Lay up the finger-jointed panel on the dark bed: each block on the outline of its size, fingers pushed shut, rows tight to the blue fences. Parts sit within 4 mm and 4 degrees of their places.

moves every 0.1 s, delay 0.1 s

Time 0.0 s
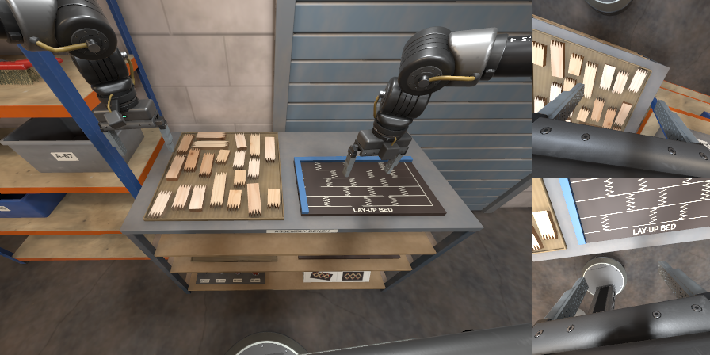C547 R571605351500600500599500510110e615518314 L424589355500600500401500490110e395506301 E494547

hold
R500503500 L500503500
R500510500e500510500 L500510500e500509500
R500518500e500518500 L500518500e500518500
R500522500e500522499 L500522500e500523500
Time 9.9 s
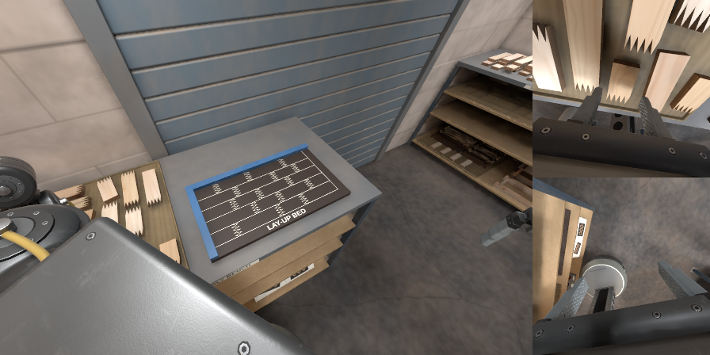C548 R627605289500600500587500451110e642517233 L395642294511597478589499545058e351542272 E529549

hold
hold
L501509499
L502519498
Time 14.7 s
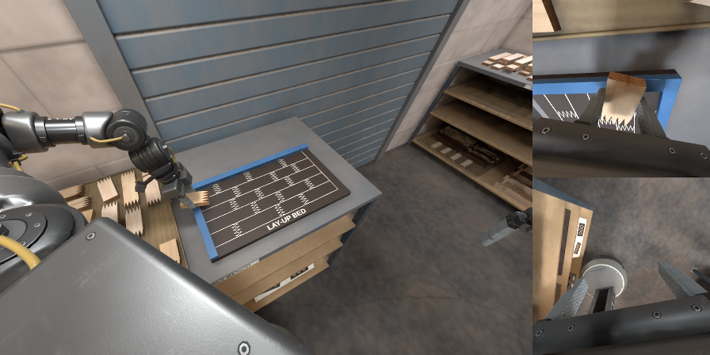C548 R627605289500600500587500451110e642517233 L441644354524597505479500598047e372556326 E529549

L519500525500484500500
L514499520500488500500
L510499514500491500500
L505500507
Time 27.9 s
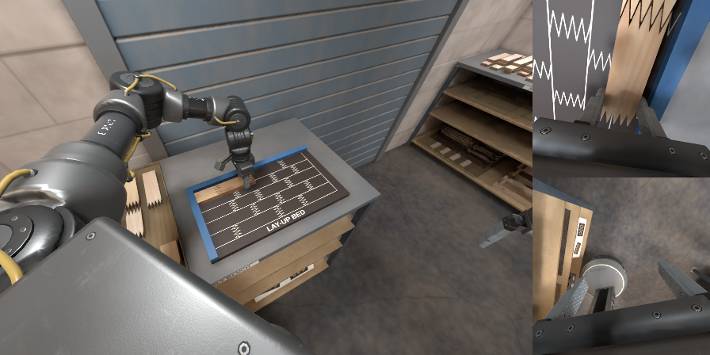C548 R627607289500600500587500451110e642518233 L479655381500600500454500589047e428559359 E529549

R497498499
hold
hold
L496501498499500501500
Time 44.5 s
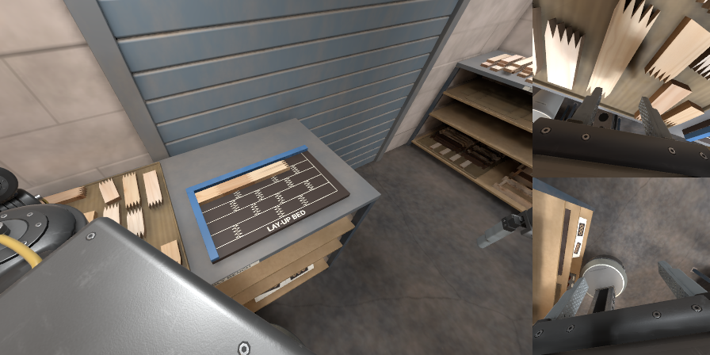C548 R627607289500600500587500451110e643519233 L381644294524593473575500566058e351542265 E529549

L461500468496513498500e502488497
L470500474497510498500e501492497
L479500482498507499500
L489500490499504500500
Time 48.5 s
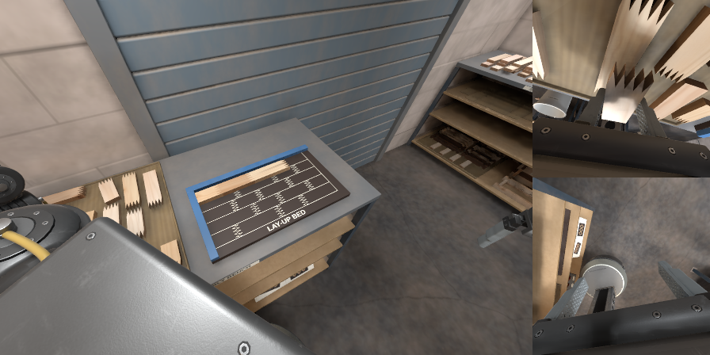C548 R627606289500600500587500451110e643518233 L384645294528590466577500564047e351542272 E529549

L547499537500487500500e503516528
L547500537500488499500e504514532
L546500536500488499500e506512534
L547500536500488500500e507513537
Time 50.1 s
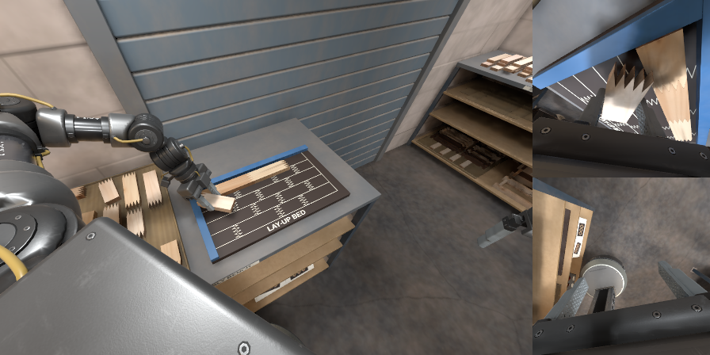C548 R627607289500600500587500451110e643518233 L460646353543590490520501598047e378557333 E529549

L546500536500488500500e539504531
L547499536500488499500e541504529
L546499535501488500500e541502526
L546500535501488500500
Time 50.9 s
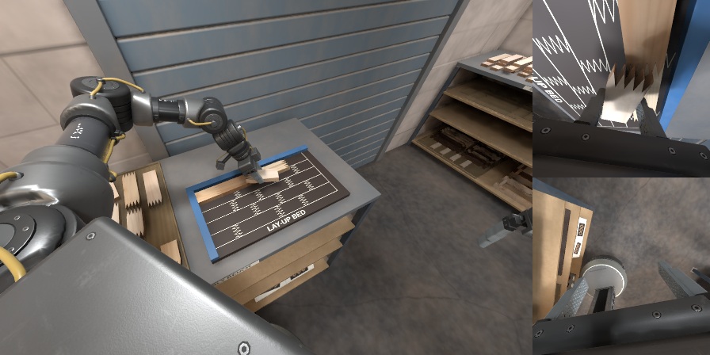C548 R627606289500600500587500451110e643518233 L498646382543590505486501599047e413559355 E529549

L545500535501489500500
L545499536501488500500
L545499535500488500500
L544500534500488500500
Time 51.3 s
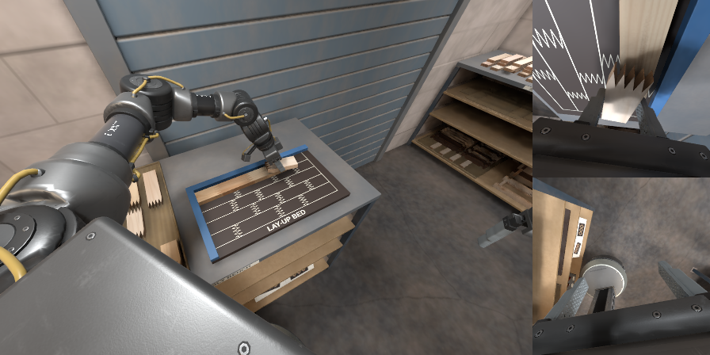C548 R627606289500600500587500451110e642518233 L515645394542590512472501596047e434560360 E529549

L541500531501489500500
L536499528501491500500
L528499523501493500500
L520499517501495500500
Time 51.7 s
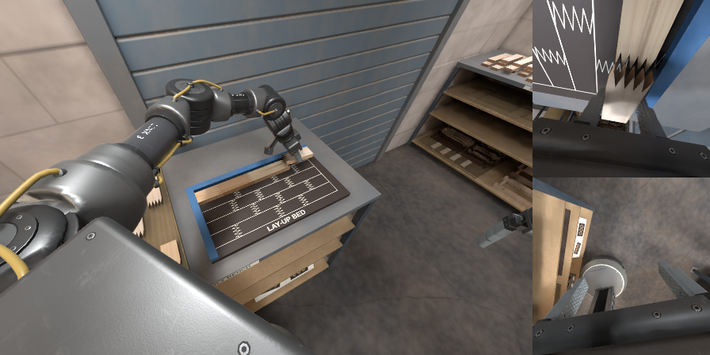C548 R627606289500600500587500451110e642518233 L532646407540590517458501591047e457563360 E529549

L510500509501497500500
hold
hold
hold
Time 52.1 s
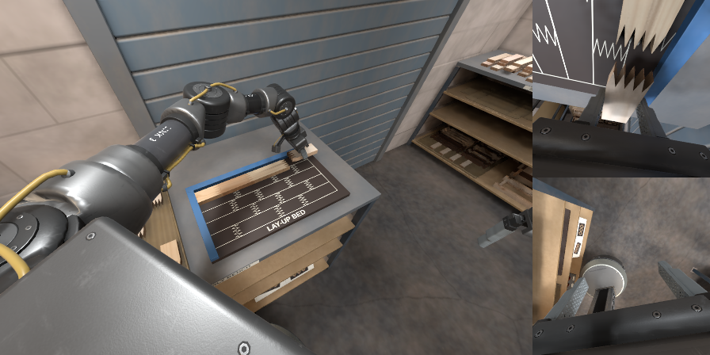C548 R627606289500600500587500451110e642518233 L537645412539590520454500589047e466564358 E529549

hold
L499507500
L497514500
L496519499
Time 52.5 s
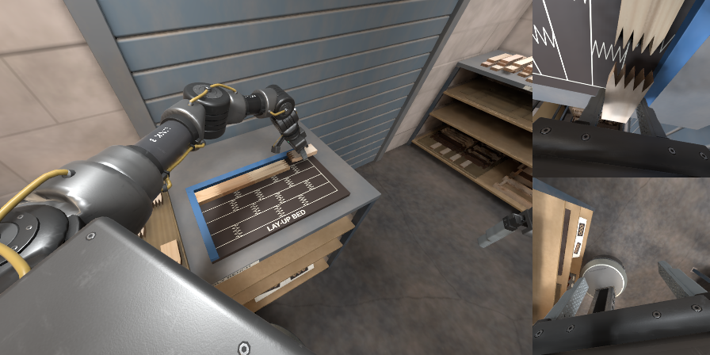C548 R627606289500600500587500451110e642518233 L537647412539590520454500589047e466564358 E529549

L495518499e499507499
L493514497
L491508494
L488504493
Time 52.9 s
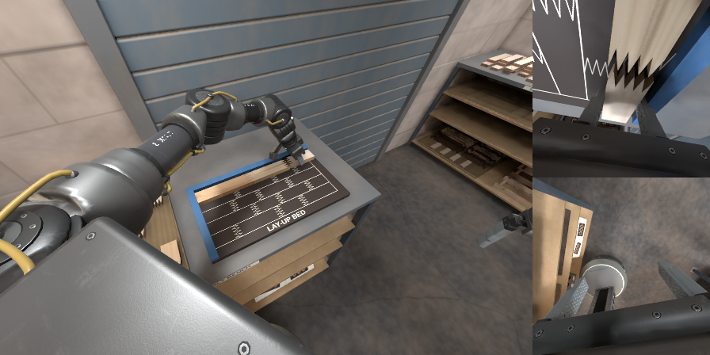C548 R627607289500600500587500451110e642518233 L535654411539590520454500589047e466568357 E529549

L488501493499500501500
L488500494
L488501495499500502500
L488501495
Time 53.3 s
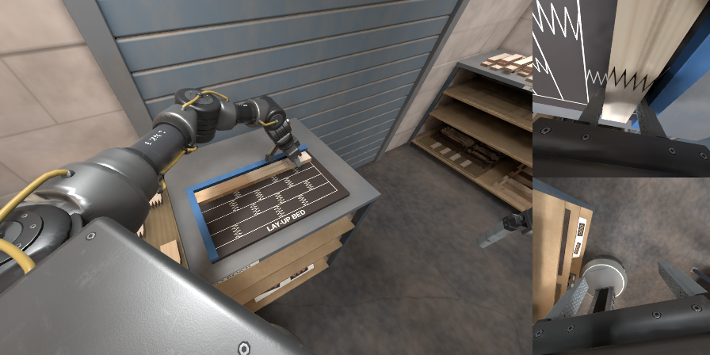C548 R627607289500600500587500451110e642518233 L531654408539590520454500589047e459568358 E529549

R498498499 L489500496
R497498499
hold
hold
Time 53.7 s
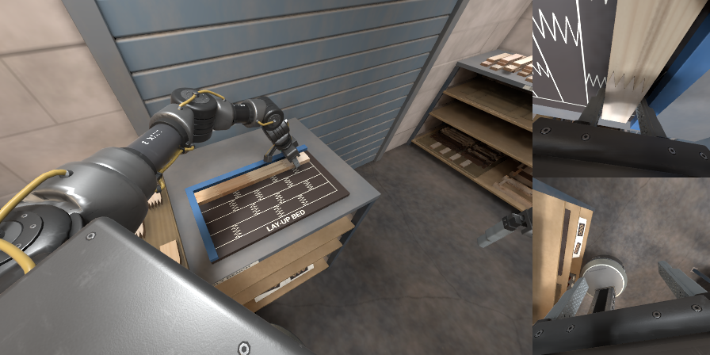C548 R627607289500600500587500451110e642518233 L530654408539590520454500589047e457568359 E529549

L496501499500500501500
L499501499500500500510
L499501499500500500507
R499499499 L499501499
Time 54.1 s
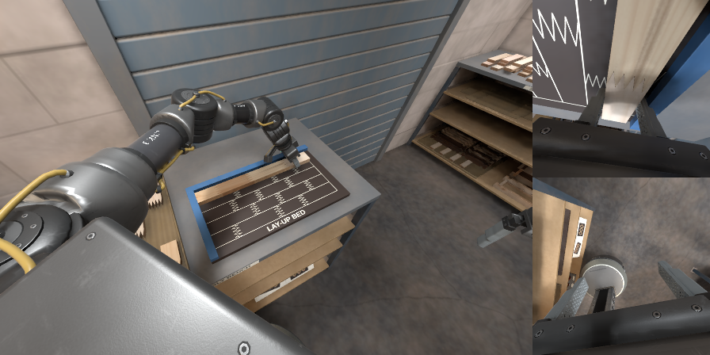C548 R627607289500600500587500451110e642518233 L530654408539590520454500589047e457568359 E529549

hold
L501498500
R501500499 L502490500
L500481498
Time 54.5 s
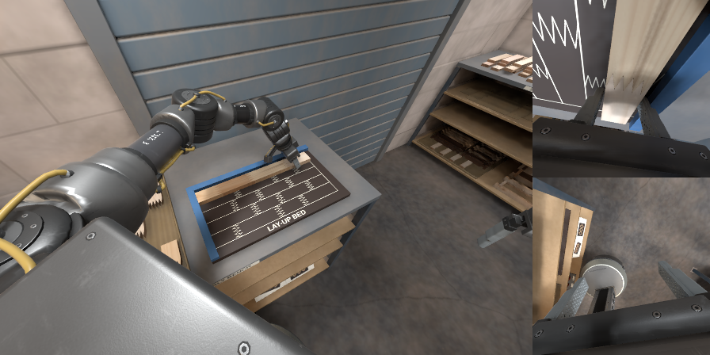C548 R627607289500600500587500451110e643518233 L530654408539590520454500589054e458568359 E529549

L493476491499500503500
R499499500 L483478480496500507500
L475487468494500511500
L468497458492500515500e489483501
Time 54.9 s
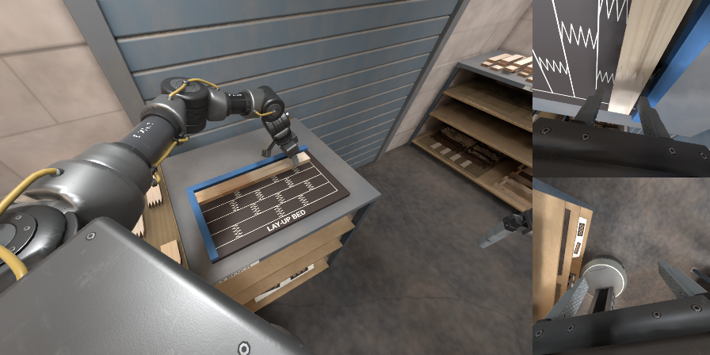C548 R627606289500600500587500451110e643518233 L526646403533593517454500589054e454562360 E529549

L464504452491500517500
L463504451491500517500
R500501500 L464506453491500516500
L468506460492500514500e500492500
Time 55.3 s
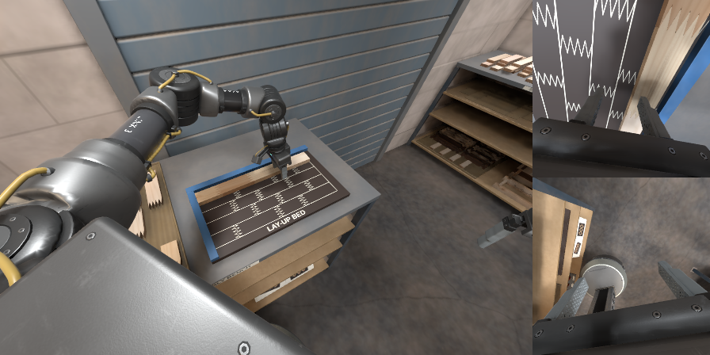C548 R627607289500600500587500451110e642518233 L512647384512599507454499589054e450557361 E529549

L473514471494500510500e500495500
L478520483496500506500e498501500
L482520495
L486514506
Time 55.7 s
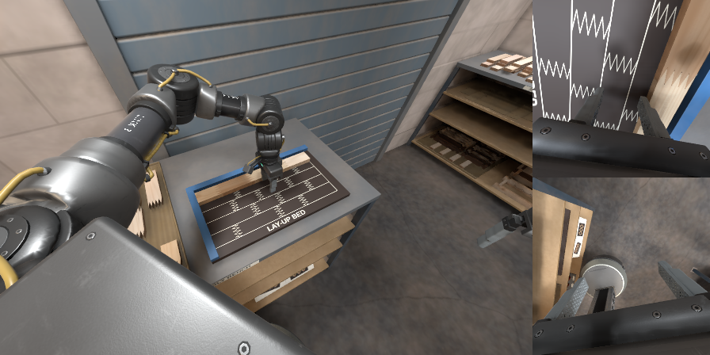C548 R627607289500600500587500451110e642519233 L502653374500600500454500589054e449556361 E529549

L488507513
L490502514
L494500510
hold
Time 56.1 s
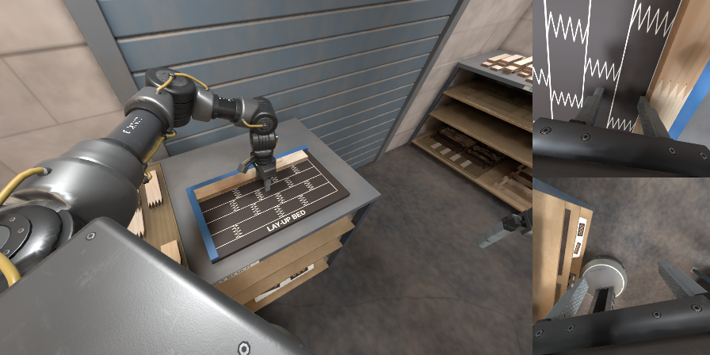C548 R627607289500600500587500451110e643519233 L498655379500600499454501589053e447558361 E529549

hold
hold
hold
L500499500
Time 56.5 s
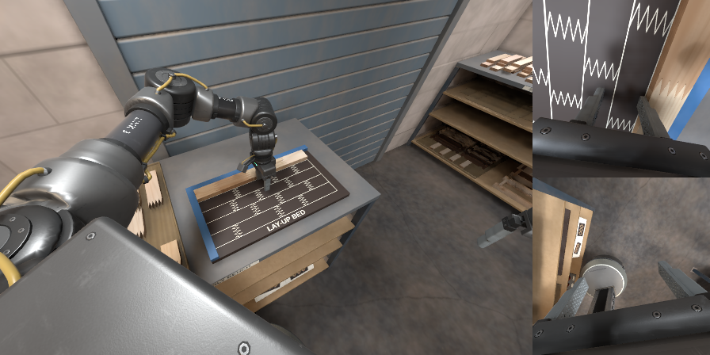C548 R627607289500600500587500451110e642519234 L498655379500600499454501589053e447558361 E529549

L501496498
L502488498
L499480498
L487477497
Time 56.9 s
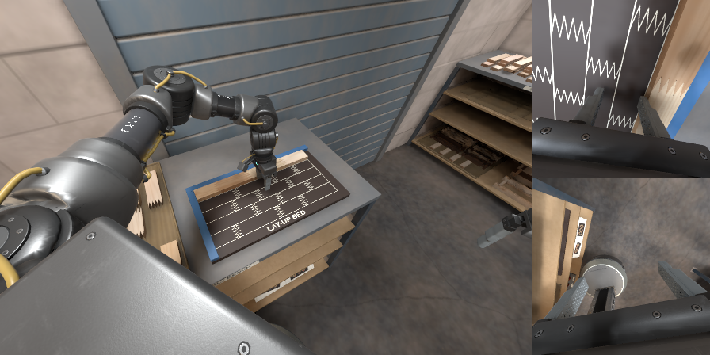C548 R627607289500600500587500451110e643519233 L498652378500600500454500589054e446557361 E529549

L472480496500500501504
L457487495499500502500
L447495495
L441499496499500502500e451495491
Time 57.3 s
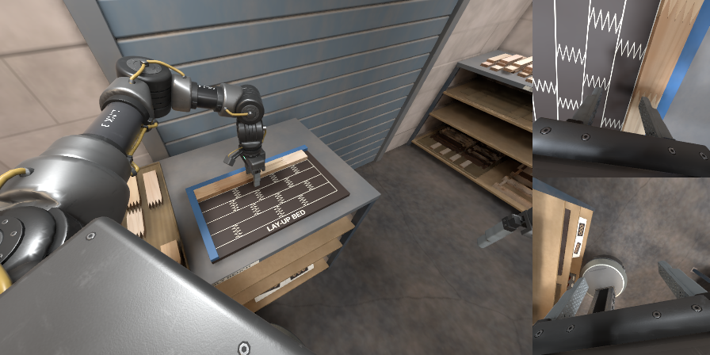C548 R627607289500600500587500451110e642519233 L485645377498600499454500589058e436552361 E529549

L440500496499501502500e451495489
L442499495498501502500e454494487
L441499494498500502500
L442500495499500503500
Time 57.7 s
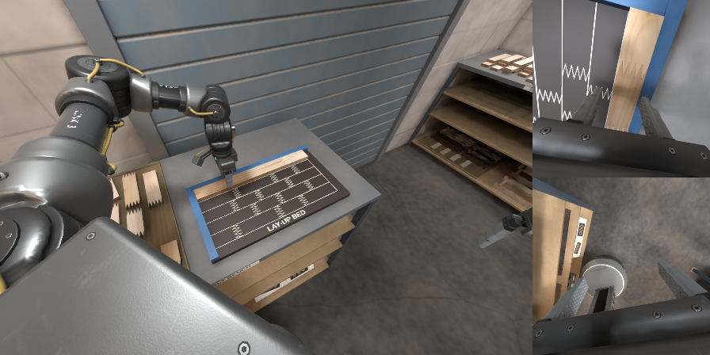C548 R627607289500600500587500451110e643518233 L461645375496600498455500589058e416550356 E529549

L441500495
L441500495499501502500
L441499495498500502500
L441499496499500503500
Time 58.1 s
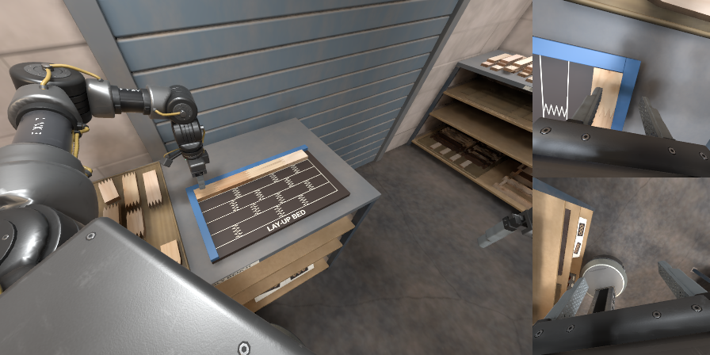C548 R627606289500600500587500451110e643518233 L437645373494600496455500589058e398550348 E529549

L442499496499500503500
L442500495
L441500495499500502500
L441499495499501502500
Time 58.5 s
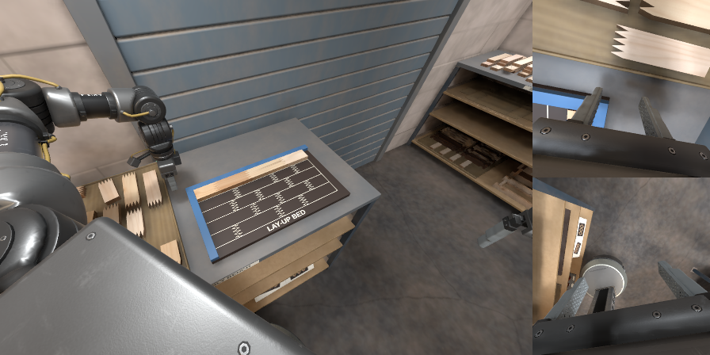C548 R627607289500600500587500451110e643518233 L417645372491599495455500589058e383551338 E529549

L441499496499501503500
L441499495
L441500495499500503500
L442500495
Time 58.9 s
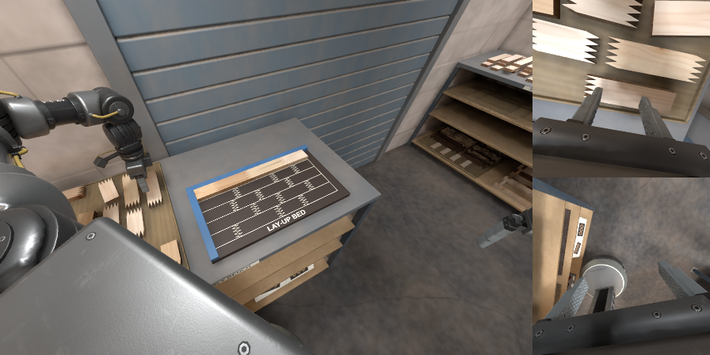C548 R627607289500600500587500451110e643518233 L392644370488599494456500590058e373553327 E529549

L442500495499500503500
L441499495
L441499496499501503500
L441499496
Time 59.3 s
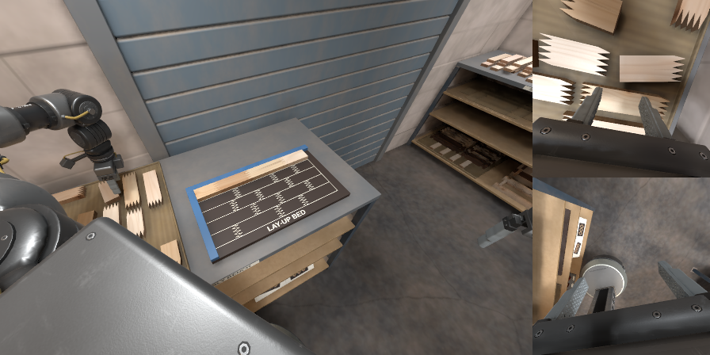C548 R627607289500600500587500451110e643518233 L365644368485599492456501590058e367554319 E529549

L442499496499500503500
L441499496
L442500496499500503500
L442500496
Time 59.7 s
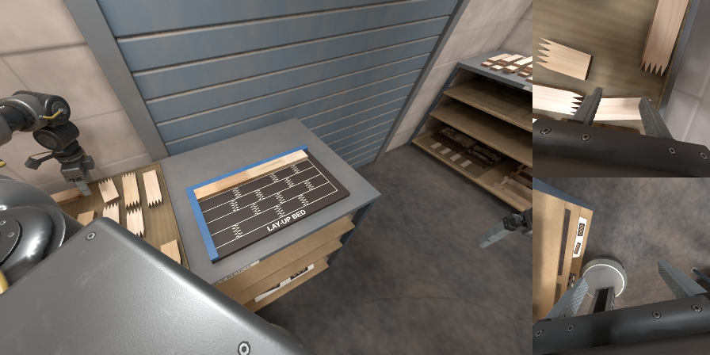C548 R627607289500600500587500451110e643518233 L344644366483598491456501590058e366554318 E529549

L442500496499501503500
L448500497e524512529
L454500498500500503500e528524530
L463498501
